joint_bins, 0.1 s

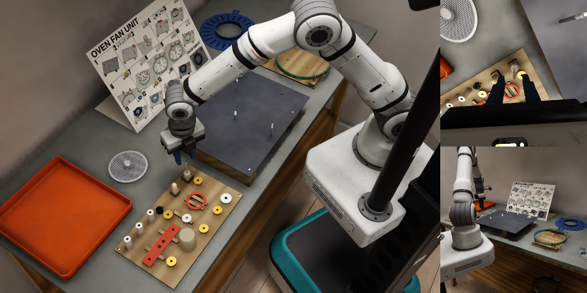R joints -63 37 96 0 47 63, 320 502 115, 0 0 -100, 0 -100 0, 32. Torso joints 493. Base. Camera -401 826 1170, 52 -32 -79, -52 -85 0

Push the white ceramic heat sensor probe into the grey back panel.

128 132 129 128 122 128 73 128 128 128 128
